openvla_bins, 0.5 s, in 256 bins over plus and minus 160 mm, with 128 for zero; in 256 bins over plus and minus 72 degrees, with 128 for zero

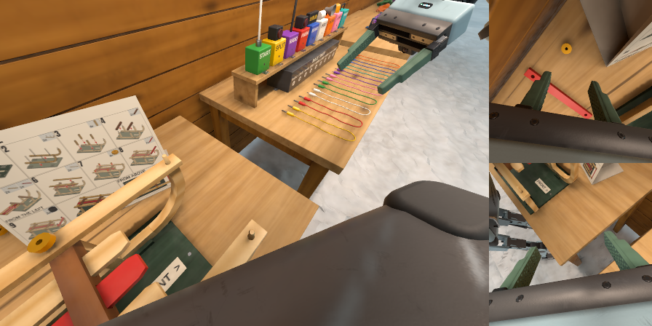R 230 -175 319, -66 63 41, -35 -74 58, 96. L -705 93 332, 0 62 79, 98 14 -11, 56. Base. Head -20 52. Camera 514, 0 -62 -79

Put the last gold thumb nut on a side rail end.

128 128 128 128 128 128 222 120 170 194 129 128 128 130 128 128 128 128 128
